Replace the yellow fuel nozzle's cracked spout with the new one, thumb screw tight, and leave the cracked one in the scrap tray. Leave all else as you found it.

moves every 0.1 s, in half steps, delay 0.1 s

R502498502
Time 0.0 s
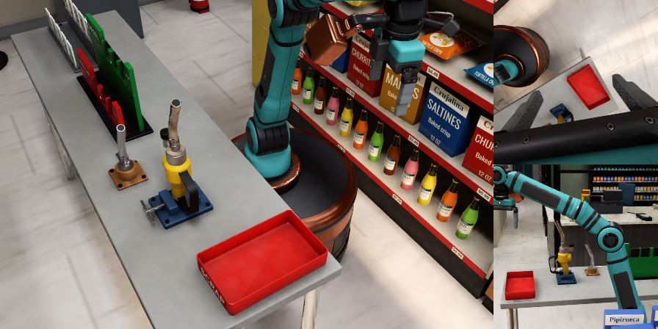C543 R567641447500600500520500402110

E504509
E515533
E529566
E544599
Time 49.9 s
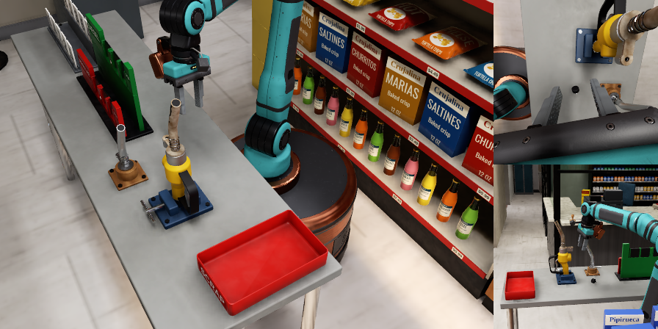C543 R465686501508596474426488433046

R470442406463524455500
R465458405466522459500
R470482410476516471500
R482506424486510484500
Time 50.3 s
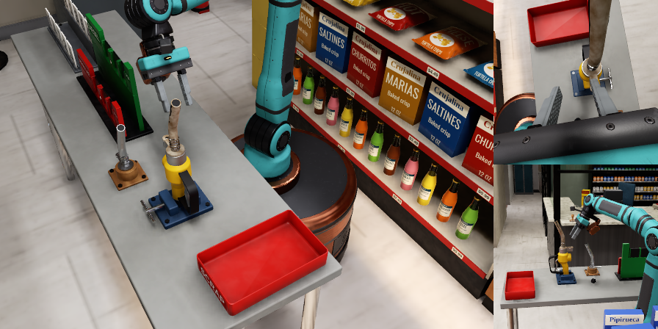C543 R459676484529582451415498447046

R500526442494504494500
R512538460
R515536474
R512526484
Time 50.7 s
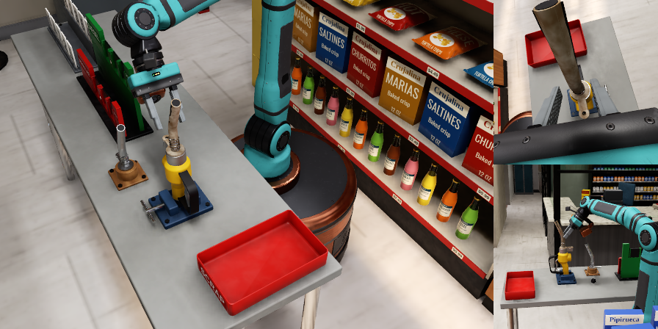C543 R458681473531579447414500450046

R509514493
R504506498500500500460
R503500502500500500460
R501498503500500500460
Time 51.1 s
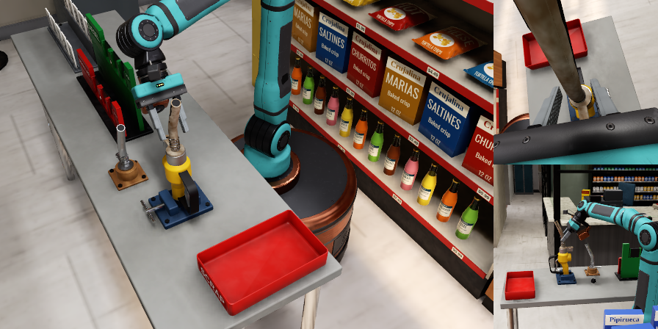C543 R459684471531579447414500450033

R502496504498500499478
hold
hold
R502486501
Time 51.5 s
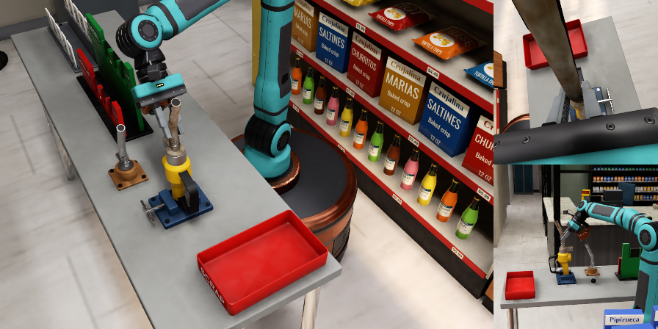C543 R459684471531579447414500450020

R502472501
R501454503
R504442500499500502500
R514438492499498502500
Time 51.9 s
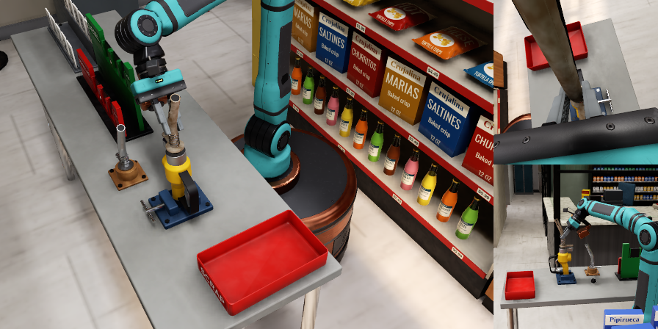C543 R459679471531579447414500450020

R527444477500496504500
R549460457501488514500
R565474439501480529500
R574492431502470542500
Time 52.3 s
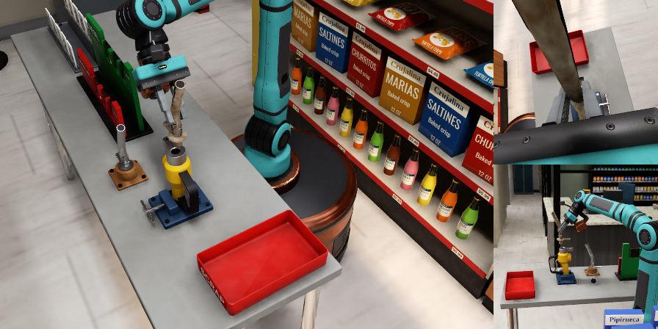C543 R465670465528581449416495445020

R571506432502466547500
R567520436502464550500
R564530437503462551500
R563538439502462551500
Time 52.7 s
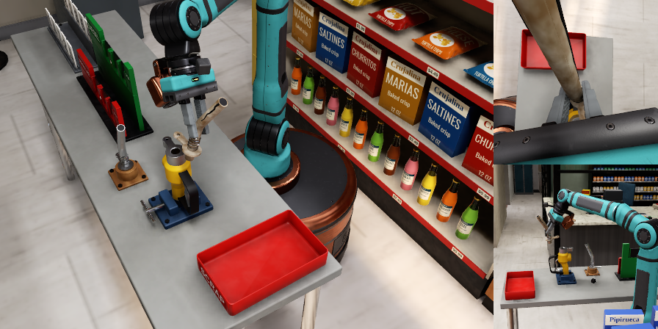C543 R478672452512589455436473428020

R560544441502462550500
R556552443502462549500
R553556446503464551500
R550560448502464551500
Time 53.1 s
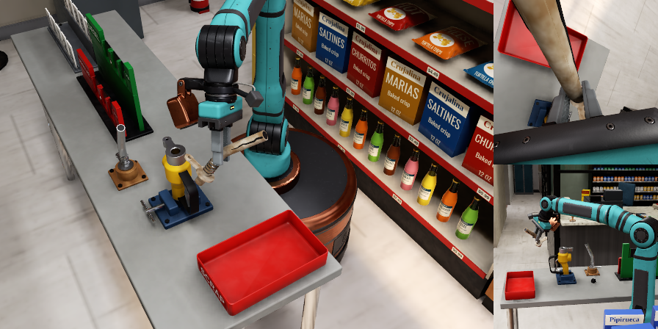C543 R489682440493591458468458415020

R549564449502462552500
R545568452502462551500
R542572456503462550500
R538578460503464550500
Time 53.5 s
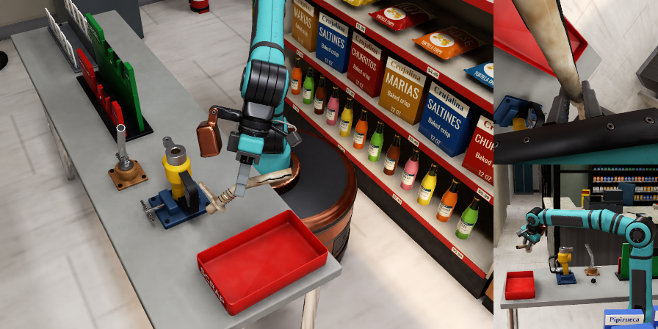C543 R498695430473585456506455411020

R535582462502464551500
R532588466502466548500
R528594471502470539500
R521590481501482524500
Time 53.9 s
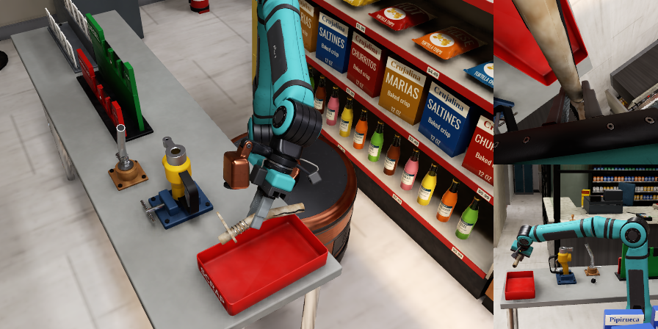C543 R504712422458575449539465415020

R513576491499490511500
R505554498
R502534501
R501514503
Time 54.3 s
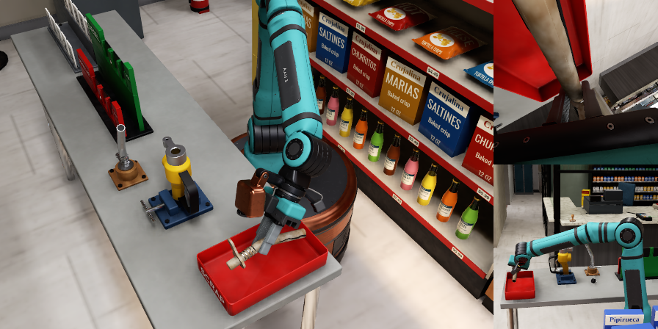C543 R506726420456572446548468418020

hold
hold
hold
R499508502501500503500
